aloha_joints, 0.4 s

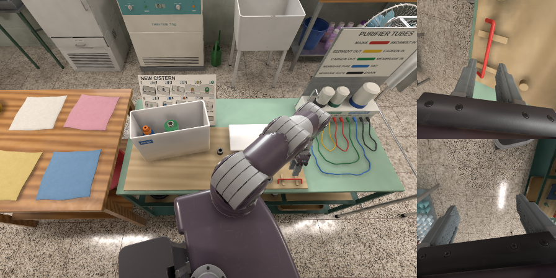R joints 27 -6 23 123 0 39 -27, 294 -308 451, 0 0 -100, 0 100 0, 94. L joints 26 86 13 55 26 45 -61, 453 305 84, -10 -40 -91, 21 89 -41, 34. Torso joints 900. Base. Head 76 60. Camera -41 66 1000, 12 49 -86, 97 -24 0
[0.460, 1.499, 0.224, 0.961, 0.457, 0.787, -1.066, 0.36, 0.474, -0.107, 0.410, 2.154, 0.000, 0.685, -0.473, 1.00, 0.900, 0.000, 0.000, 0.000, 1.324, 1.042]

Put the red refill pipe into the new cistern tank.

[0.460, 1.587, 0.221, 0.897, 0.492, 0.782, -1.109, 0.15, 0.473, -0.106, 0.410, 2.154, 0.000, 0.685, -0.473, 1.00, 0.900, 0.000, 0.000, 0.000, 1.324, 1.042]
